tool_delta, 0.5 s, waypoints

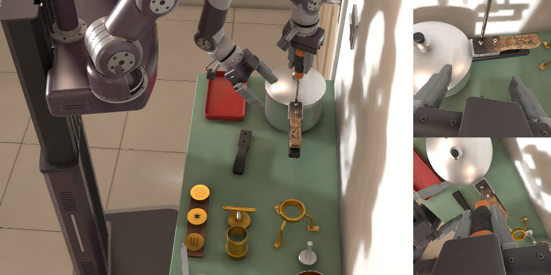R 213 1234 1295, 0 100 0, 87 0 -49, 30. L 132 1357 1321, 68 67 -29, -39 1 -92, 94. Base. Camera 1534, -2 76 65, 100 2 0

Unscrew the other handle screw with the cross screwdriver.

R503500500500500633490 L500500500 B500500500
